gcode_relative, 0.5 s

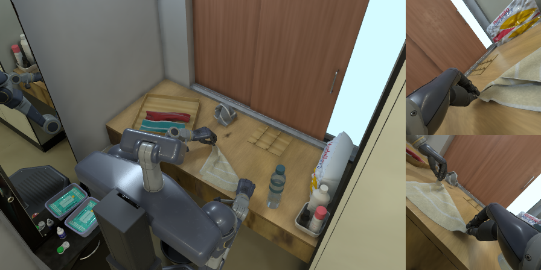R 496 -76 832, 50 19 -85, 80 29 53, 0, tips 15 43 125, 25 49 125, 5 52 126, -13 47 122, -28 49 110. L 648 205 834, 44 -34 -83, -66 51 -55, 0, tips 10 -46 123, 22 -45 124, 3 -54 128, -13 -47 122, -27 -49 110. Base. Camera -418 -543 2235, 55 42 -72, 60 -80 -1

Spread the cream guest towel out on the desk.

T2 G91 G1 X3.9 Y-3.5 Z3.5 A0.0 B0.0 C0.0 S5.9
T2 M100 (thumb) -2.0 35.7 12.2
T2 M100 (index) 1.5 -26.6 6.2
T2 M100 (middle) -0.4 -17.6 3.5
T2 M100 (ring) 0.5 -11.5 -0.1
T2 M100 (little) -1.0 -10.4 0.5
